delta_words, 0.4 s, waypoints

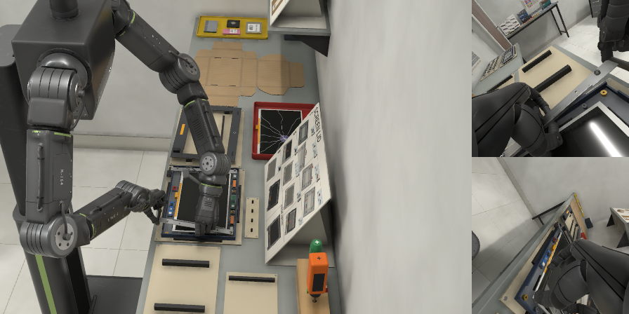R -197 1276 1275, 34 94 1, 5 -3 100, 23, tips 13 15 105, 13 63 105, 5 38 53, -8 36 47, -18 36 42. L -84 1317 1256, -18 98 1, 5 0 100, 4, tips 14 -28 91, 15 -51 91, 6 -36 63, -8 -34 55, -18 -33 50. Base. Camera 1340, 1 64 77, 100 -2 0

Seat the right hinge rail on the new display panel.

R right 2 down 7 near 2 tipnear 1 ccw 1 close 15t502524494i502478494m500500500r500499500l500500500 L right 1 down 7 near 2 tipnear 1 close 1t501500499i499501500m500500500r500500500l500500500 B500500500
